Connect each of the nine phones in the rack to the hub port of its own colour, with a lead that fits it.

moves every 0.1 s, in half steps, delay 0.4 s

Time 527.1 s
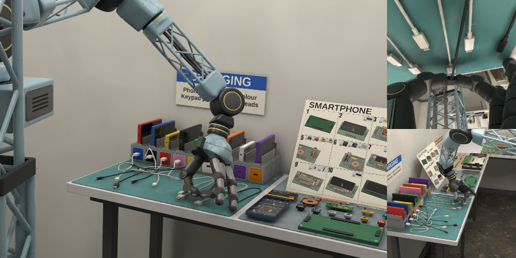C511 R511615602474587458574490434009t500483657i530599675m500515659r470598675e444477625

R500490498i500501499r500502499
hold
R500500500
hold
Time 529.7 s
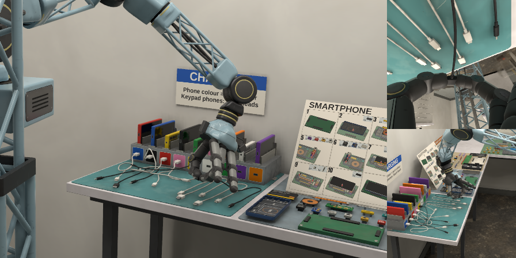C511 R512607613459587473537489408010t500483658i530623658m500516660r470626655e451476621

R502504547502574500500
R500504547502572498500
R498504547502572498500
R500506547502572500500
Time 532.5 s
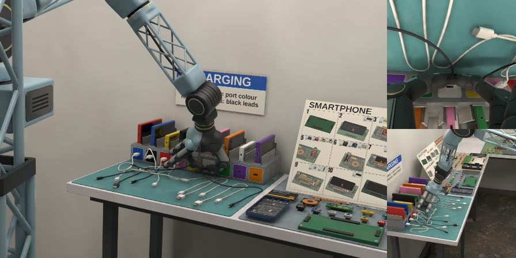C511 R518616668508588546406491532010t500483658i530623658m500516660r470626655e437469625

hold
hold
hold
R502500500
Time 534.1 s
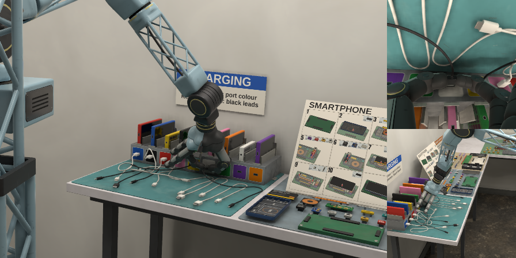C511 R519616670507588547406491532010t500483657i530623658m500516660r470626655e437470625

hold
hold
hold
R503500505
hold
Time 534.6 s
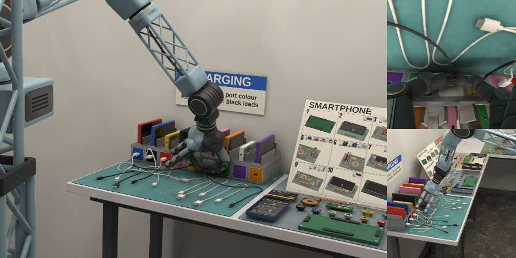C511 R519616671507588547406491532010t500483657i530624658m500516660r470626655e438470625

R504500507
hold
hold
R504500507
hold
Rr500499500
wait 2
R503498505t500504498i500502498m500492496
Rt500501500i500501500m500499500r500501499
R503500504t500499500m500499500
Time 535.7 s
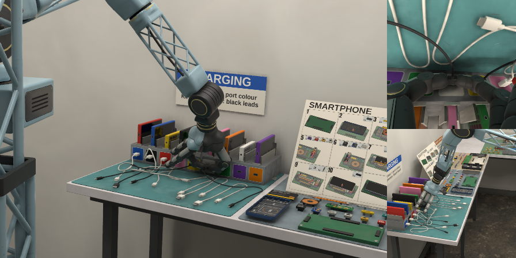C511 R519616671507588547405491531010t500483657i530624658m500516660r470626655e438470625

R501500504t500499500m500499500
Rt500498500i500500501m500500499
R500500502i500501500
R497500496t500497500i500499501m500502500
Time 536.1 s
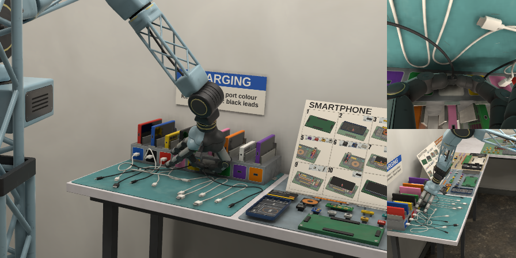C511 R519616671507588547405491531012t500483657i530623658m500517660r470626655e438470625

R494500491t500497500m500502500
R491502486506502501500r500500501
R488502484513502501500t500499500
R490504484517500503500i500501500m500499500r500499501
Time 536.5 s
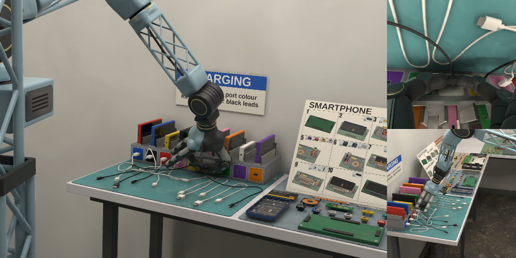C511 R519616671507588547405491531014t500481657i530624658m500518660r470626655e438470625

R490504490521500502500i500501499m500499500
R492504493519500502500m500499500r500499501
R494502493513500501500t500500501m500501500r500503497
R495500497506500501500i500502498m500501500r500504497
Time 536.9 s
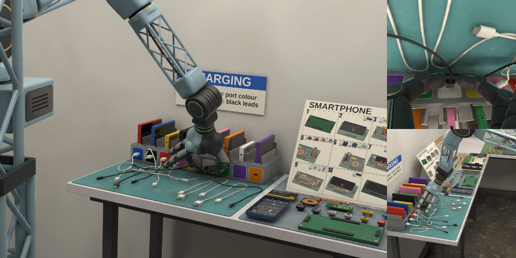C511 R517616668507585552406489532018t500478657i530623658m500520660r470627655e440469624

Ri500504497r500502498
Rr500500499
Ri500502498
Rt500502500i500501499m500498500
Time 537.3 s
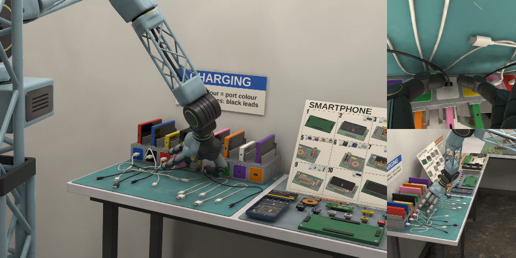C511 R516617667507578562406484530018t500478657i530622660m500519660r470624658e442470623

R502500502t500505500m500495500r500501500
R504498501
Rt500504500m500495500
R502498500t500504500m500495500
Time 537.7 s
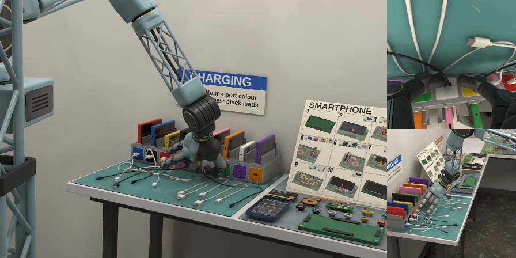C511 R516617667507578562406484530019t500478658i530624657m500520660r470624657e442470623

Rm500495500
Rt500504500m500495500
Rt500504500m500495500
Rt500504500m500495500
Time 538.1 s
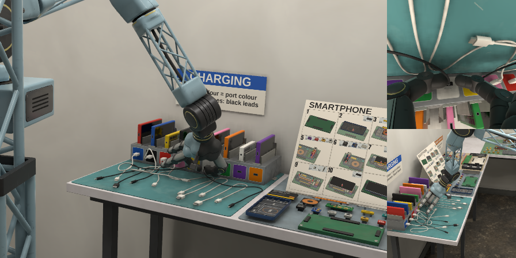C511 R516616667507578562406484530009t500483658i530625657m500515660r470625657e443470623

Rt500500499m500495499
Rt500503498i500499501m500496498
R500500502t500507495i500494505m500489493r500497503
Rt500512493i500493506m500484489r500493506
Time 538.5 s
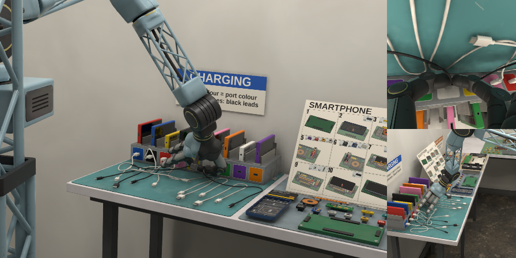C511 R517616667507578562406484530001t500486659i530625657m500510660r470625657e443470623

R498500502i500492506m500483489r500490508
Ri500492506
R497500507i500492506r500492506
R498500509i500492505r500492505
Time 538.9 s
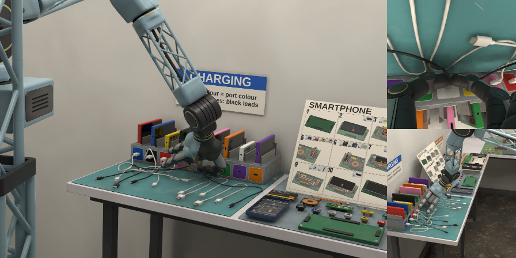C511 R517616667507578562406484530000t500486658i530623658m500508660r470624658e443470623

R499498513i500492505m500485491r500492505
R501498516i500492505r500492505
R504498520i500492505r500492505
R504500520i500492505r500492504
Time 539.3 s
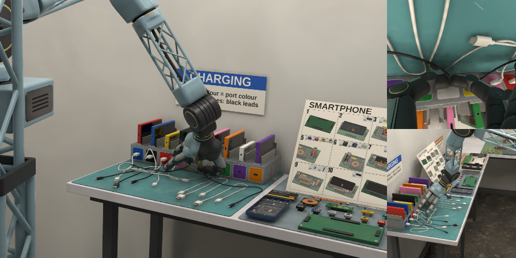C511 R516616667507578562406484531000t500488657i530613666m500507659r470614666e443470623

R502498520i500493504
R503498522r500496502
Ri500497501r500496502
hold
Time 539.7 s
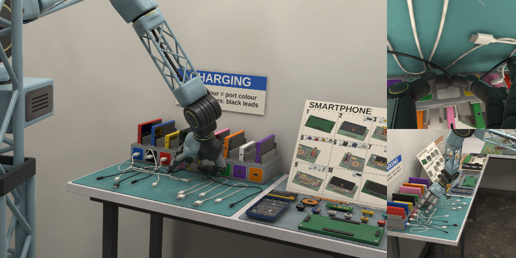C511 R517617668507578562406484531000t500488656i530603672m500507659r470603673e443470623

Ri500497501
Ri500496502
Rr500499500
R502496518t500504498i500505498m500492495r500505498
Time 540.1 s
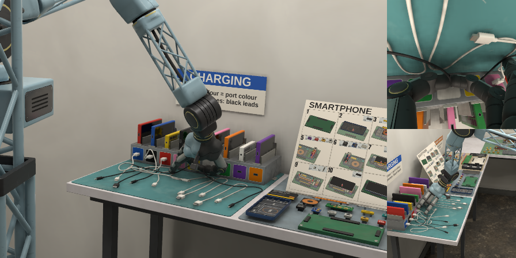C511 R517617668507578562406484531000t500488656i530599675m500507658r470598675e443470623

R501496514t500496500i500517490m500504499r500518490
R498498511t500491502i500517490m500512502r500521488
R497498507t500490502i500516489m500513502r500516489
R499498504t500490503i500514489m500511502r500511491
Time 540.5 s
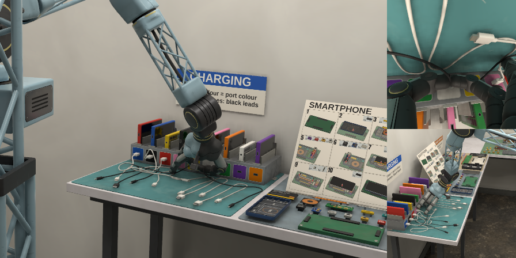C511 R517617668507578562406484531000t500488656i530597675m500507658r470596676e443470623

R498498500500498500500t500492503m500504501r500510492
R499496496t500494502
R498490490t500498501
R499484484t500502500
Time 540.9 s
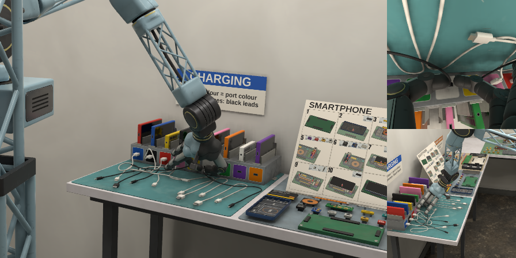C511 R516616669507578562406484531014t500481657i530616664m500518660r470616664e443470623

R498480480t500503499i500501499
R496480480
R497482484
hold
